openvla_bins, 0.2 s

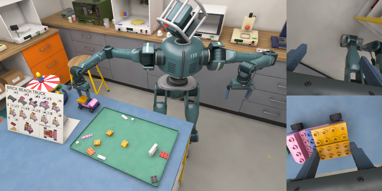R -413 6 1287, 4 76 65, -91 -24 34, 62. L 566 8 1105, 5 76 65, -100 -1 9, 110. Base. Camera 906, -5 -75 -66

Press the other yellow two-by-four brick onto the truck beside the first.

128 130 130 128 128 128 119 128 128 128 128 128 128 255 128 128 128
